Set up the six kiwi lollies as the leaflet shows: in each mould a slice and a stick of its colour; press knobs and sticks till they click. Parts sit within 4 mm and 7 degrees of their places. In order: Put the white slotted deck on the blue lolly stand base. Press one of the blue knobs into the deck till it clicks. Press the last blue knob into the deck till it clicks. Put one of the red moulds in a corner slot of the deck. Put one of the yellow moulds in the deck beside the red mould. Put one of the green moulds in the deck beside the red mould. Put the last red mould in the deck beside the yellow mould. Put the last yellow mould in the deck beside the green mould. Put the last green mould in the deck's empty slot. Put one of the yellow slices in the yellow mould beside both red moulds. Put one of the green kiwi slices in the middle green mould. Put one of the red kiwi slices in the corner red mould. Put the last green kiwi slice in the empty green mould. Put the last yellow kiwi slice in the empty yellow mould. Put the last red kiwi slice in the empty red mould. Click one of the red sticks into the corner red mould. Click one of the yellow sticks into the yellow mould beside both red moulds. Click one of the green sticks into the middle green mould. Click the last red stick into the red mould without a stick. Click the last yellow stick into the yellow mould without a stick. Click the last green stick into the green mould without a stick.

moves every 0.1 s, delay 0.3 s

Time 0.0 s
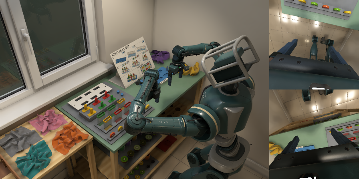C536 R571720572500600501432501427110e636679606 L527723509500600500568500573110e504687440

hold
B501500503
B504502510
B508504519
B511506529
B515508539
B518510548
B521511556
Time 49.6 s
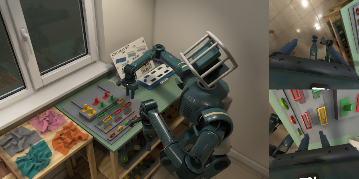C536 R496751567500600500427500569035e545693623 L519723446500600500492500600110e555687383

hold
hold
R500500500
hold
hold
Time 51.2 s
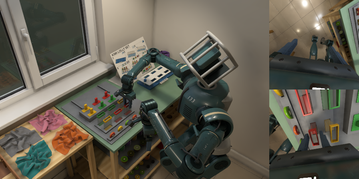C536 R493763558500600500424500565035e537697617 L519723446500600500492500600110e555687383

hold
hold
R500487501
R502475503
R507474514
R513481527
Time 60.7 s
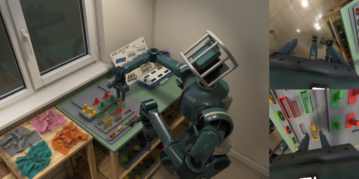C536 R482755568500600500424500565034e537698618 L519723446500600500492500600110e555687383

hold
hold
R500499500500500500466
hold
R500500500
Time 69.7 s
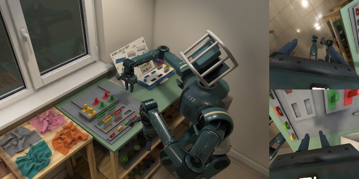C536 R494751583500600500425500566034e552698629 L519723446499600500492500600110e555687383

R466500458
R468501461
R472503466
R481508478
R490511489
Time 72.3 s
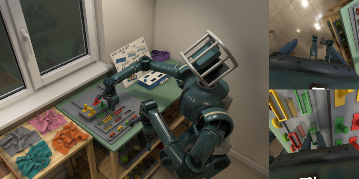C536 R466763550500600500425500566021e522703599 L519723446500600500492500600110e555687383

R515482525
R522488536
R527492543
R529495546e536496538
R529495547
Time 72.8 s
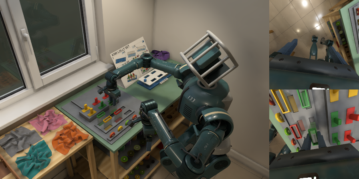C536 R470754556500600500425500566021e526699605 L519723446500600500492500600110e555687383

R529495546
R530495546
R529495546
R529495546500501500500
R529495546
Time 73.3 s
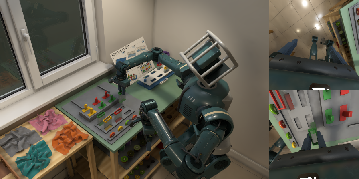C536 R485751580500600500425500566021e545698624 L519723446500600500492500600110e555687383

R529495547
R529495547
R529495546
R529495546
R529495546
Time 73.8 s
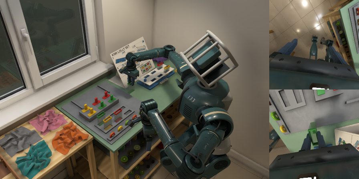C536 R501748604499600500425500566021e568699635 L519723446500600500492500600110e555687383

R529496546
R530497546e533506499
R530498546e530507498
R529499547500501500500e526506497
R529500547e523503497
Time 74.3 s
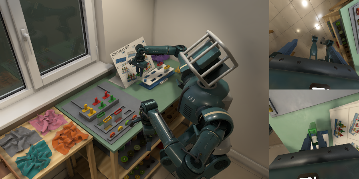C536 R516746629500600500425500566021e590701638 L519723446500600500492500600110e555687383

R529502546e519502497
R529503546e516502497
R529504546e514501497
R528505543501501500500e510500498
R524506538e505501499
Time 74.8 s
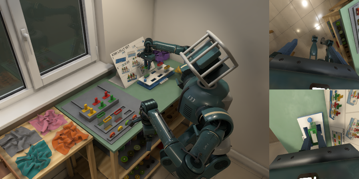C536 R532745654500600499426501567021e604703637 L519723446500600500492500600110e555687383

R516509526
R508512513
R503509505
hold
hold
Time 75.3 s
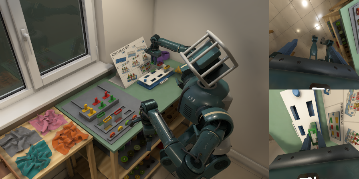C536 R545749674500600499426500568021e608704636 L519723446500600500492500600110e555687383

hold
hold
R499501499501500500500
R499503499502500500500
R500509500
R501516500
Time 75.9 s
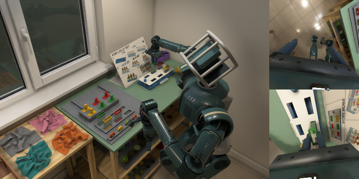C536 R546751676500600500426500568021e608704636 L519723446500600500492500600110e555687383

R500519500
R500519500
R500517500
R500515500e499505500
R500509500e500503500
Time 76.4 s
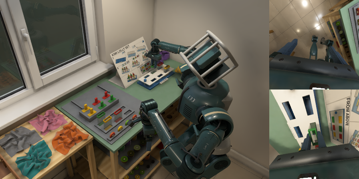C536 R546758675500600501426499568021e609704636 L519723446500600500492500600110e555687383

Re500502500
hold
hold
R500500500500500500513
hold
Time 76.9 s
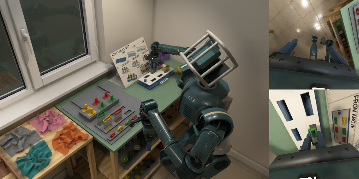C536 R546763675500600501426499568021e609705636 L519723446500600500492500600110e555687383

hold
hold
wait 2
R500485500
R499471498499500500500
R496469491
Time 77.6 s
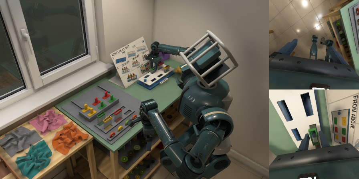C536 R546763675500600501426499568034e609705636 L519723446500600500492500600110e555687383

R490476481499500500500
R483487467
R478496455e496501501
R475500450e491504502
R474500450
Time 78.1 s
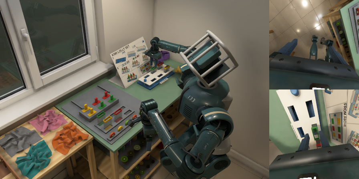C536 R544752671500600501426499568034e609704636 L519723446500600500492500600110e555687383

R474500449499499500500
R475501449
R474500449
R474500449
R474500449
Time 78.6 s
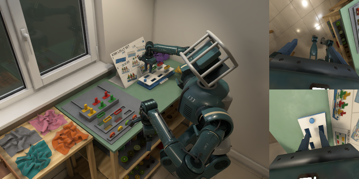C536 R531750646500600501426499567034e605704637 L519723446500600500492500600110e555687383

R474500449
R474501449
R475501449
R475500449499499500500
R475500449
